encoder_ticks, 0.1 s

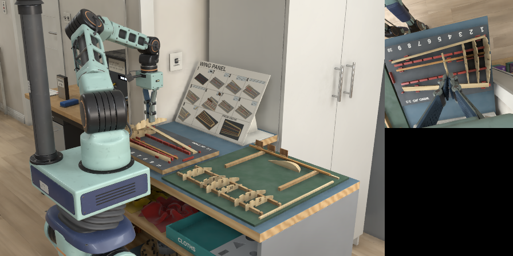R joints -72 58 -54 76 47 70 11, 467 400 121, -1 -1 -100, -7 100 -1, 2. Torso joints 430. Base. Camera -592 -1081 701, 62 72 -33, 76 -65 -1
1226,2702,1432,2914,2579,2847,2177,2,430,0,0,2048

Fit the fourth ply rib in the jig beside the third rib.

1218,2734,1450,2890,2596,2838,2236,0,430,0,0,2048
